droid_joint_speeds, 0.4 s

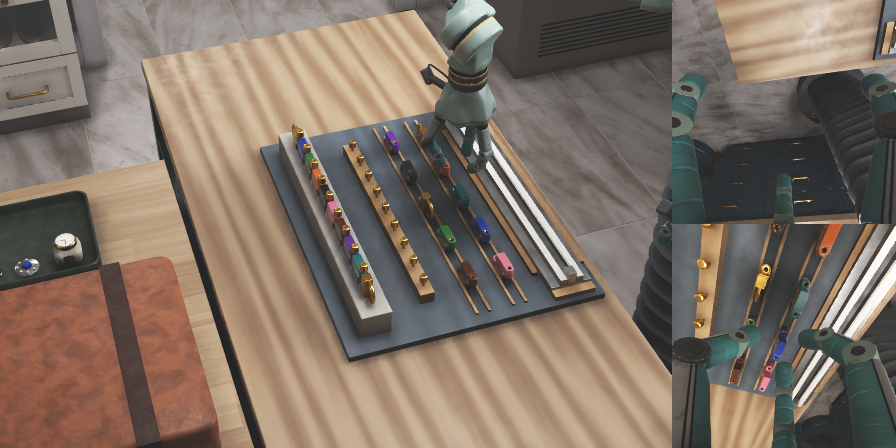R joints 95 61 -92 106 -123 112 40, 464 -345 1025, -1 0 -100, -85 52 1, 38, tips 0 -33 147, 21 12 147, -21 12 147. L joints 112 30 -92 87 -114 123 -74, 520 153 1175, 0 0 -100, 0 -100 0, 142, tips 0 82 147, 71 -41 147, -71 -41 147. Torso joints 410. Base. Camera 1487 592 2136, -46 -57 -67, -77 64 -2

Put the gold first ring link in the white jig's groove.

[-0.16, 0.01, -0.10, -0.15, 0.01, -0.30, -0.67, 0.99, 0.000, 0.028, -0.009, -0.031, -0.018, -0.016, 0.031, -0.018, -0.016, 0.00, 0.00, 0.00, 0.00, 0.00, 0.00, 0.00, 0.00, 0.000, 0.000, 0.000, 0.000, 0.000, 0.000, 0.000, 0.000, 0.000, 0.000, 0.000, 0.000, 0.000]
